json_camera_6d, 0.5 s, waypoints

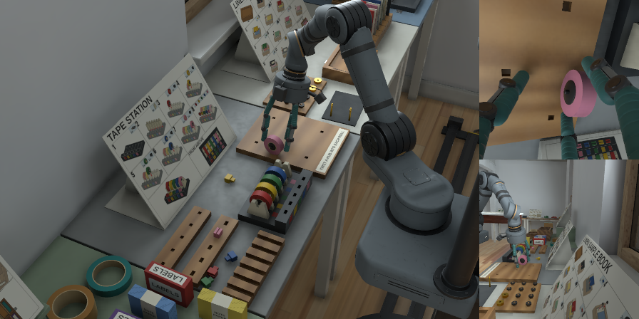R 117 -57 1832, -17 87 46, 42 49 -77, 75. Base. Camera 1232, -1 -74 -67
{"arm": {"position": [0.117, -0.057, 1.832], "rotation": [0.893, -0.064, 0.446, 0.417, 0.488, -0.767], "gripper": 0.075}, "base": [0.000, 0.000, 0.000]}

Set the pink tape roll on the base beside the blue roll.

{"arm": {"position": [0.116, -0.064, 1.823], "rotation": [0.895, -0.423, 0.140, 0.418, 0.690, -0.591], "gripper": 0.075}, "base": [0.000, 0.000, 0.000]}
